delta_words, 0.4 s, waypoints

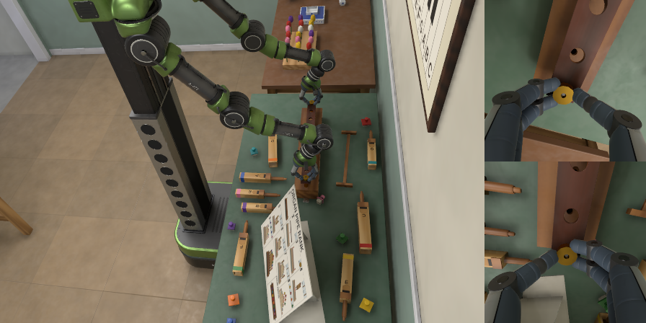R 65 1358 1042, 0 100 -1, 100 0 6, 13, tips 0 -16 144, 12 14 145, -12 14 146. L 137 1359 1492, 0 100 0, -100 0 -9, 13, tips 0 16 144, 12 -14 146, -12 -15 145. Base. Camera 1481, -11 76 64, 99 14 0

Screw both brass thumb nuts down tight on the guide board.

R right 1 away 1 tipaway 1 cw 51 close 13t500527486i500479491m500478489 L right 1 up 1 away 2 cw 51 close 13t500473486i500522490m500521491 B500500500
